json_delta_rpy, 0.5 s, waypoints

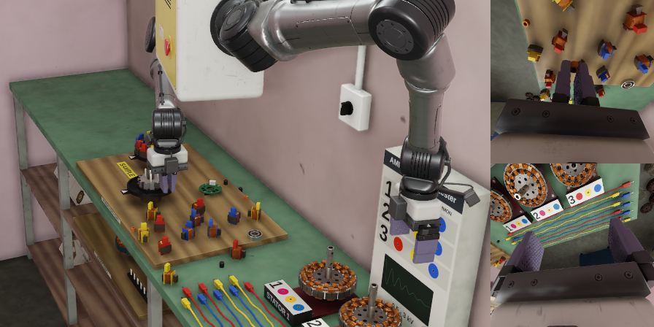R 301 -447 1135, 0 0 -100, 0 -100 0, 94. L -46 243 946, 0 0 -100, 99 12 0, 9. Base. Camera -350 -1648 1893, 24 88 -42, 97 -24 4

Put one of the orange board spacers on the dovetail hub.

{"right": {"position": {"x": -0.2, "y": -0.2, "z": 0.0}}, "left": {"position": {"x": -17.8, "y": 110.8, "z": -4.0}, "rotation": {"roll": 0.1, "pitch": 0.4, "yaw": -10.4}, "grip": 0.00}}
